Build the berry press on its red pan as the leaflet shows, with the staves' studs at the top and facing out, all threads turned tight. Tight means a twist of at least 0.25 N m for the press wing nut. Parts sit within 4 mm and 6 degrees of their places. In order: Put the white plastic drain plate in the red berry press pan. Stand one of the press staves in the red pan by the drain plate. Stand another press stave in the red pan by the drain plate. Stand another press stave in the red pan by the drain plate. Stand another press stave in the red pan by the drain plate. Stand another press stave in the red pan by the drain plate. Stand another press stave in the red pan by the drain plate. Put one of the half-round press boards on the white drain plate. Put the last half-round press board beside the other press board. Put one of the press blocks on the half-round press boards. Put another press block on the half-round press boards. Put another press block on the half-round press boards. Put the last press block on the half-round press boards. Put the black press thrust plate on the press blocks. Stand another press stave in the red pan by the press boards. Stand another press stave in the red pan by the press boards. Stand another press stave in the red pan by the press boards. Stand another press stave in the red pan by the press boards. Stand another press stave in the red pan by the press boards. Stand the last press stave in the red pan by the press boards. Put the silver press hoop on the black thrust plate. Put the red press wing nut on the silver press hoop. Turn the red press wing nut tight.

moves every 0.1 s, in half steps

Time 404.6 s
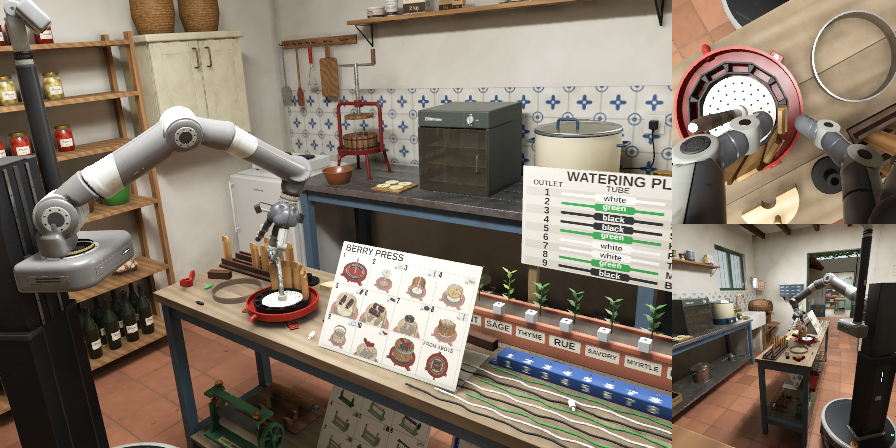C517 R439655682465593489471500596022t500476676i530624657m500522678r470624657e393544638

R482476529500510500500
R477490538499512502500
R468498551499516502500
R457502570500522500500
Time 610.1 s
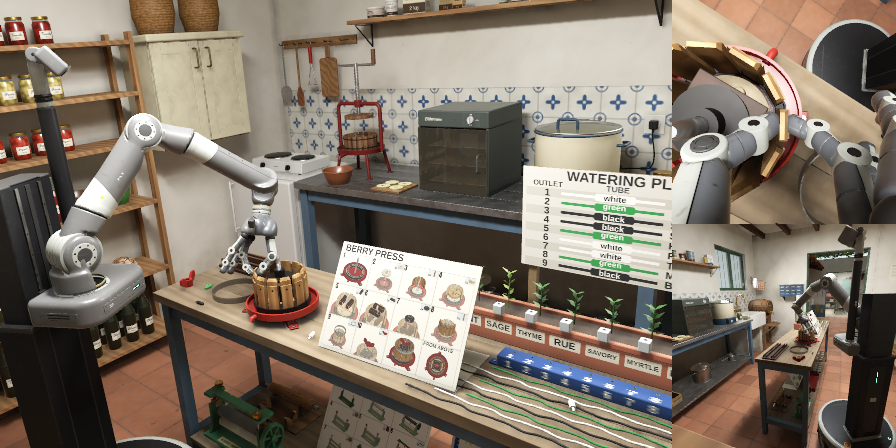C517 R426662668485590459403494523001t500485675i530595677m500510677r470595676e356550670

Rt500506497m500490496
Rt500499500m500501500
Rt500498500m500502500
Rt500497500m500503500
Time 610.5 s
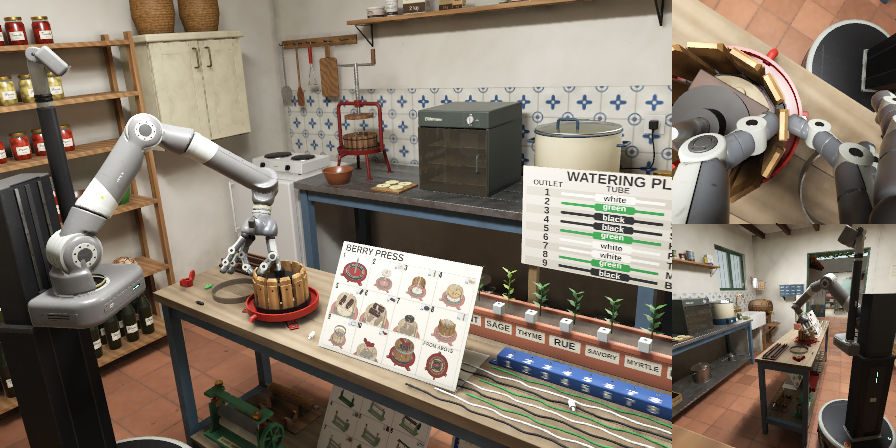C517 R426662667484590459403493522006t500483675i530595677m500513677r470595676e356550670

Rt500497500m500503500
Rt500497500
Rt500499500i500510495m500504500r500510495
Rt500499500i500517491m500504500r500519489
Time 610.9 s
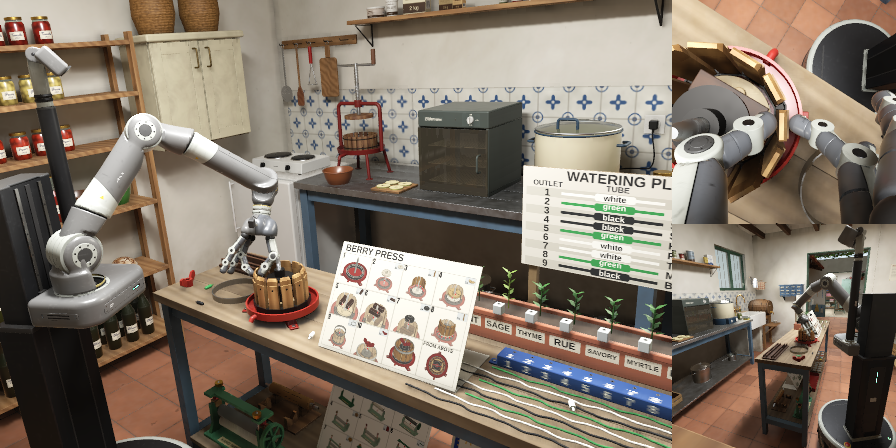C517 R426662667485590459403494522012t500480675i530597676m500516677r470596675e356549670

Rt500498501i500521487m500503501r500520488
Ri500517488m500502501r500518488
Ri500510492r500513491
R500494500i500509493r500508494
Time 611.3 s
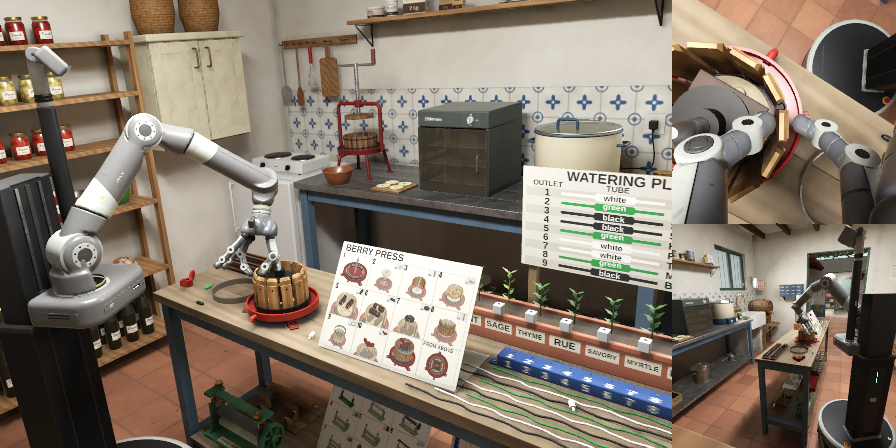C517 R426662667485590459403494523016t500479676i530618663m500519678r470620661e356549670

R500474500i500505496r500504497
R500452500i500504496
R500436500i500503497r500501499
R500432500i500502498
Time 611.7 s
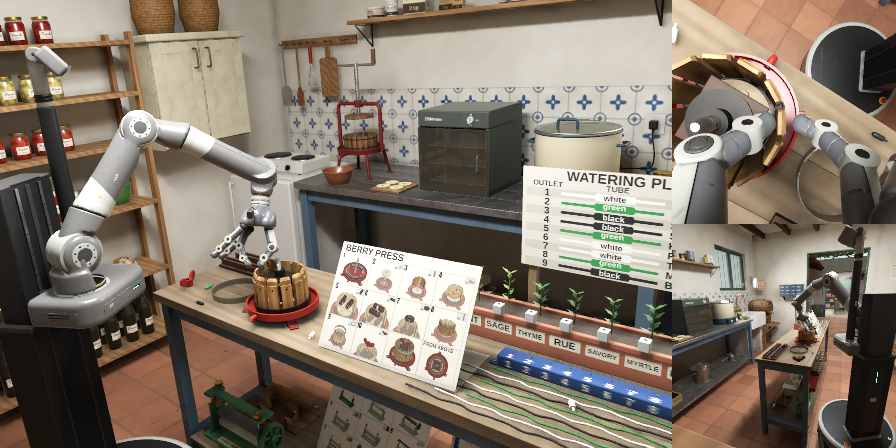C517 R426653667485590459403494522017t500479676i530623658m500519678r470624658e353546667

R500438500
R500450500e487490494
R500470500e493498501
hold
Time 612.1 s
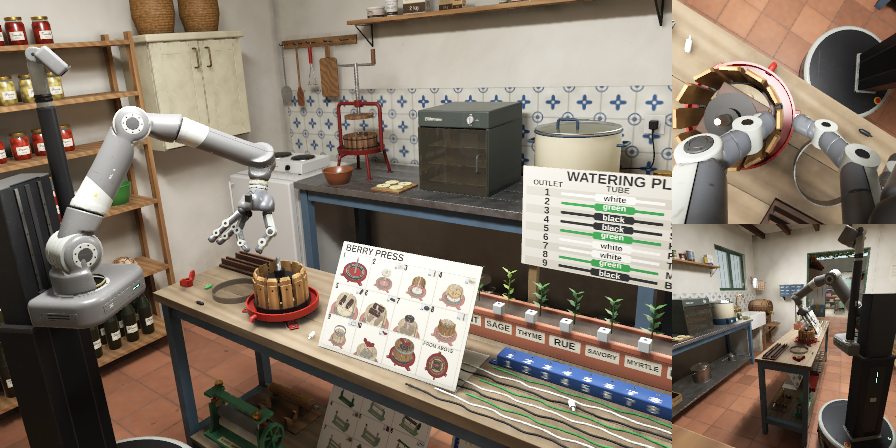C517 R426642668485590459403494522017t500479676i530624657m500519678r470623658e350543665

hold
hold
Rt500494501m500506501
Rt500470506i500499501m500530505r500500499
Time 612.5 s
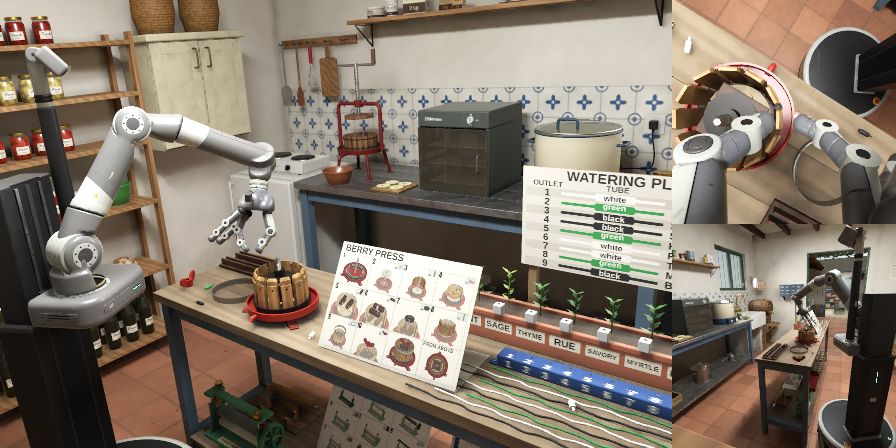C517 R426642668485590459403494523019t500478676i530624657m500520678r470623658e350543665

Rt500436500i500496502m500562500r500498501
Rt500415483i500497502m500580487r500501498
Rt500432478i500497501m500567479r500499499
Rt500457479i500498501m500540482r500499499
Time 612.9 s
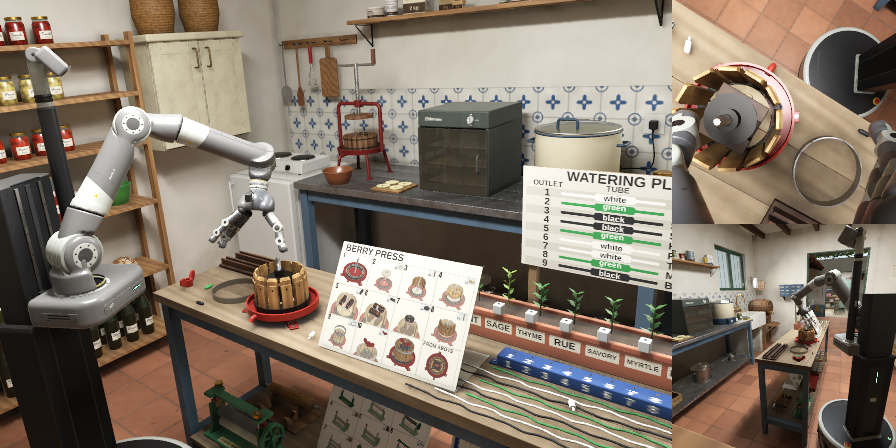C517 R426642668485590459403494523152t500396667i530620660m500606668r470616664e350544665

Rt500479486m500520488r500499499
Rt500489492i500499500r500504495
Rr500500498
Rt500498498r500506493
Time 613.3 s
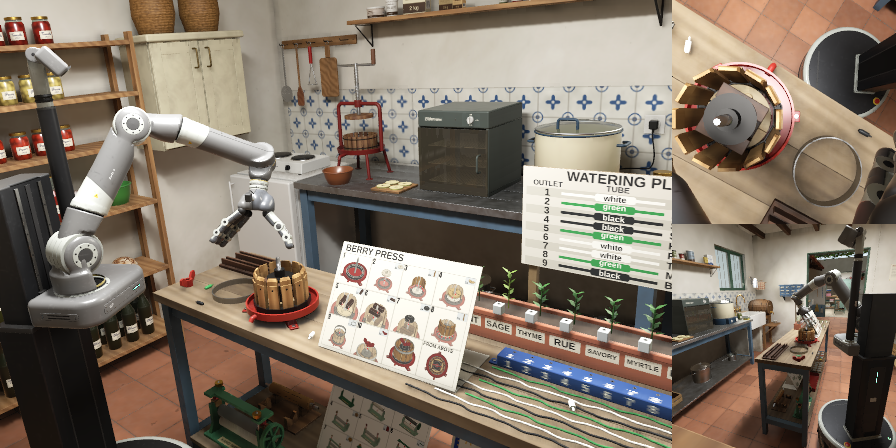C517 R426642668485590459403494523152t500382657i530618660m500619661r470613666e350544665

Rt500498498r500502496
R499498502500502500500t500506505i500494503m500494502r500494502
R494488508503508499500t500506505i500488507m500488507
R488482517507514499500t500506505i500494503
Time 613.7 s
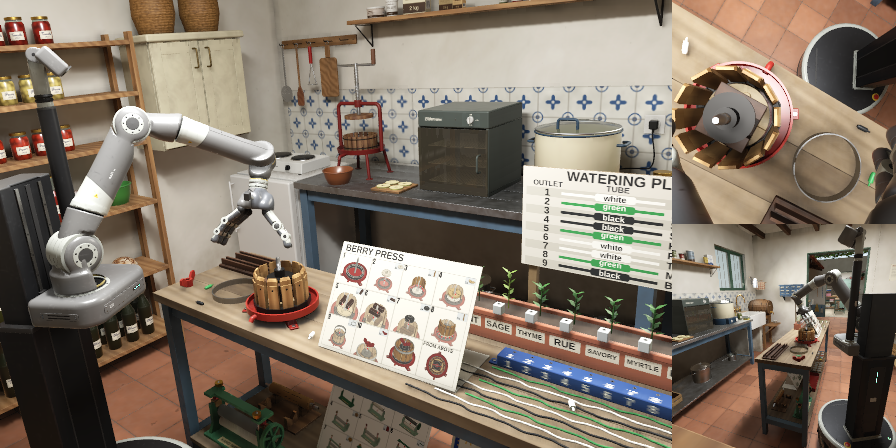C517 R426641668484590460403494525152t500384660i530613663m500613663r470610666e350543665

R482488525509520495500t500505504i500495503m500496503
R478500534511528494500t500504504i500497503m500497502
R468512547515538491500t500504503
R459520558518548488500t500501501i500499500m500497502r500498501
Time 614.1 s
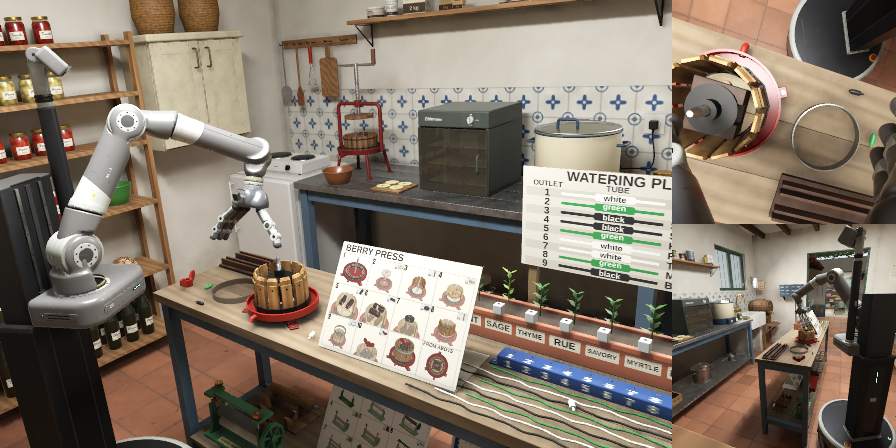C517 R419642678481595474413496550152t500390664i530607667m500607667r470607668e347541663

R450530570520558485500t500505503i500497501m500496502r500496502e461480494
R446540577520562480500t500502501i500499500m500500501r500499500e453478497
R447554575517560477500t500501501m500501499e451480498
R450564568514556478500i500501500r500502499
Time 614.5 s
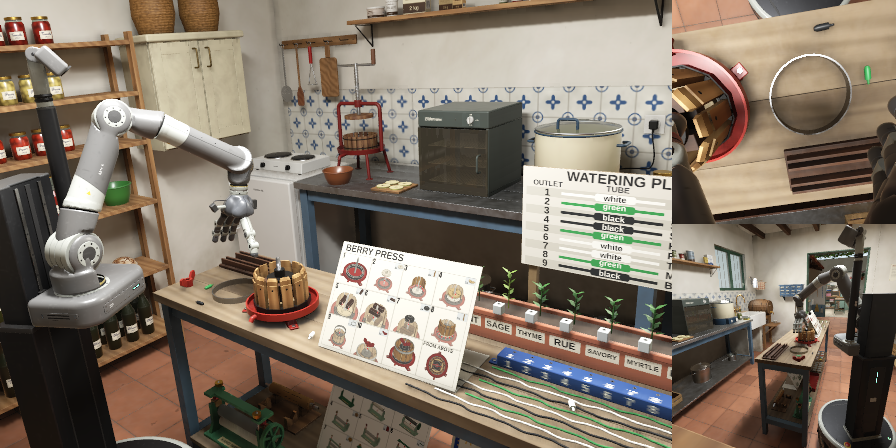C517 R410650693487599492440499580152t500392665i530606667m500606668r470605668e338537663

R459576558511546481500
R467586549507536484500
R477592533506526487500
R484588521504516491500e503524543
